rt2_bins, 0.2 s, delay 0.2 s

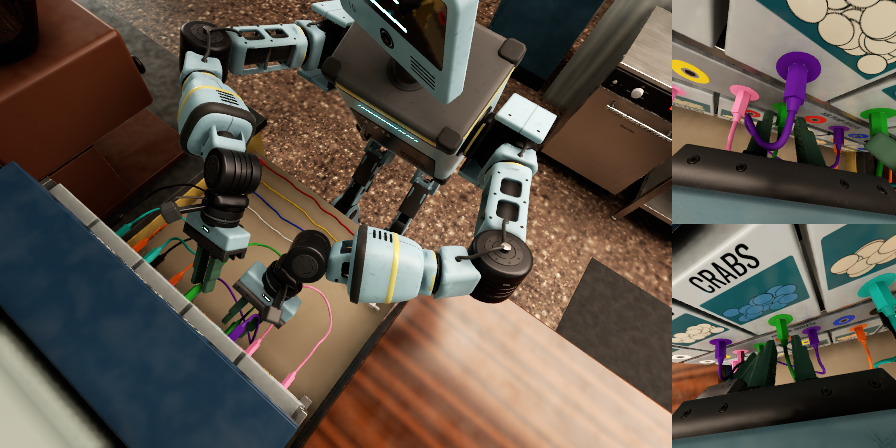R 694 -43 253, 70 18 -69, -1 -97 -26, 20. L 709 38 189, 72 -25 -65, -1 -94 34, 28. Base. Camera 734 234 899, -39 -23 -89, -61 79 7

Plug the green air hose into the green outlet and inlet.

0 128 128 128 128 128 128 255 128 128 128 128 128 128 191 128 128 128
